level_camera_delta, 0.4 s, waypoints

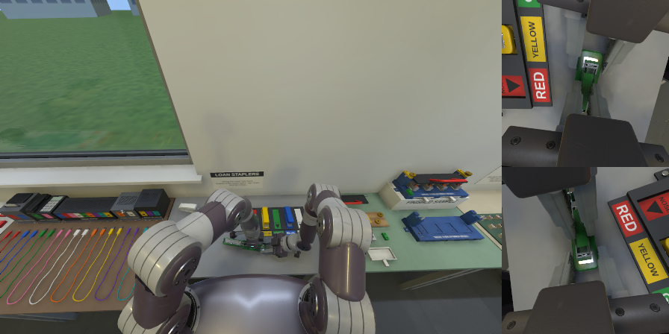R 67 875 310, -72 69 11, 15 -1 99, 33. L 24 851 317, 13 99 -1, -13 1 -99, 13. Base. Camera 893, 0 70 71, 100 0 0

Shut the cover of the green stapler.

R500501500500500500467 L500501499500500500515 B500500500
